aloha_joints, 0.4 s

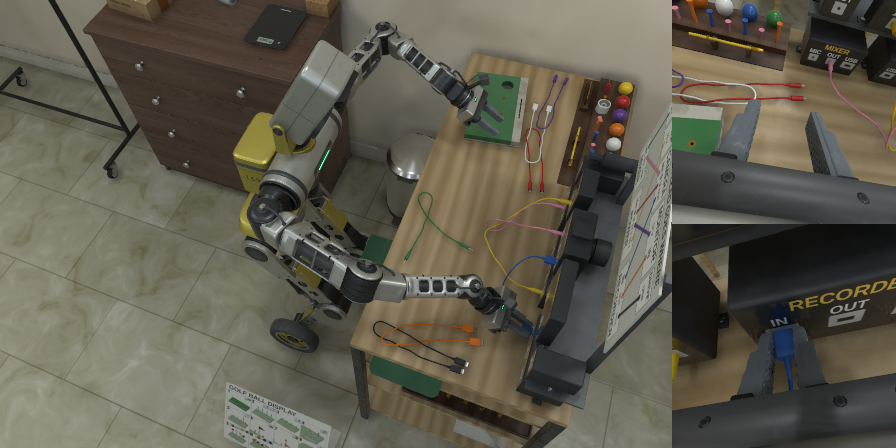R joints 93 20 -124 59 48 -31 -99, 736 -186 866, 82 -2 -58, -2 -100 0, 19. L joints 75 83 -68 122 54 -54 -132, 513 347 1006, 82 -2 -57, -2 -100 0, 45. Torso joints 346. Base. Camera 581 -848 2292, -26 47 -84, 93 37 -7
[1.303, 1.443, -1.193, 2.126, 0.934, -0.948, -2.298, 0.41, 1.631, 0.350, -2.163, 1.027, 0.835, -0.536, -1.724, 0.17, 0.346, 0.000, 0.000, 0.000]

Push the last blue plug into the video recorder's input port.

[1.304, 1.444, -1.193, 2.128, 0.934, -0.948, -2.298, 0.41, 1.632, 0.355, -2.161, 1.037, 0.819, -0.540, -1.712, 0.31, 0.346, 0.000, 0.000, 0.000]
